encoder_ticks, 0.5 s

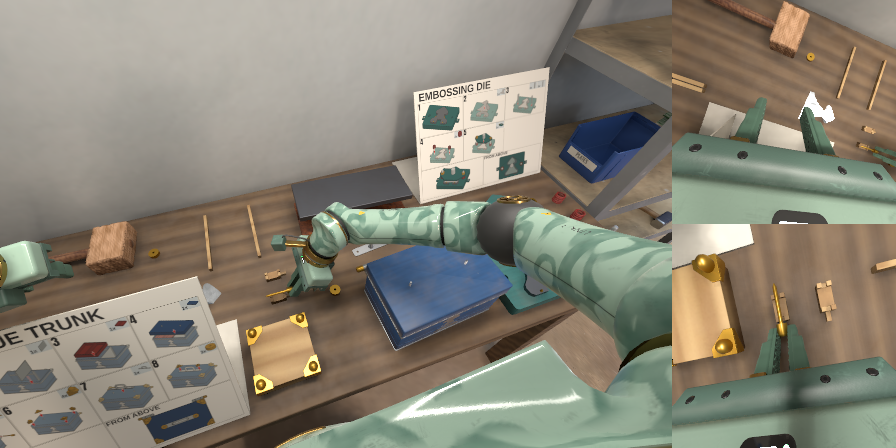R joints 52 24 -85 71 -115 54 -63, 444 -51 854, 2 47 -88, 100 -3 0, 11. L joints 104 62 -123 118 -146 66 59, 475 312 1071, 49 5 -87, 10 -99 0, 44. Torso joints 471. Base. Camera 100 -25 1502, 58 -21 -78, -34 -94 0
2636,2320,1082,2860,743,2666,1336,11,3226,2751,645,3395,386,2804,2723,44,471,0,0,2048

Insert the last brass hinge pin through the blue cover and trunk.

2715,2528,1098,3093,784,2757,1317,0,3226,2751,645,3395,386,2804,2723,44,471,0,0,2048
